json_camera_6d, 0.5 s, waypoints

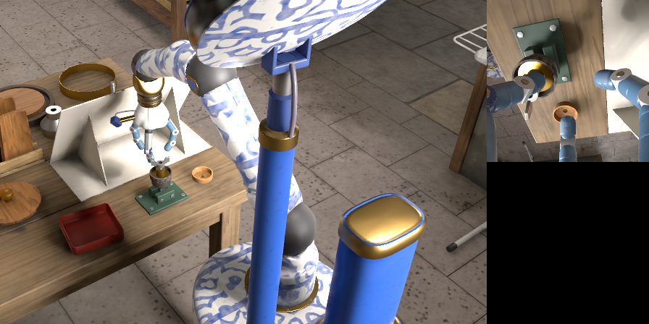R -233 -31 1681, -3 78 62, 6 -62 78, 57, tips 0 -34 145, 33 19 147, -33 19 147. Base. Camera 1968, 4 -78 -62
{"arm": {"position": [-0.233, -0.031, 1.681], "rotation": [-0.998, -0.063, 0.024, 0.058, -0.622, 0.781], "gripper": 0.057, "thumb": [0.000, -0.034, 0.145], "index": [0.033, 0.019, 0.147], "middle": [-0.033, 0.019, 0.147]}, "base": [0.000, 0.000, 0.000]}

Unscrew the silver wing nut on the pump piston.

{"arm": {"position": [-0.205, -0.015, 1.662], "rotation": [-0.991, -0.106, 0.083, 0.131, -0.613, 0.779], "gripper": 0.061, "thumb": [0.000, -0.039, 0.147], "index": [0.033, 0.019, 0.147], "middle": [-0.033, 0.019, 0.147]}, "base": [0.000, 0.000, 0.000]}
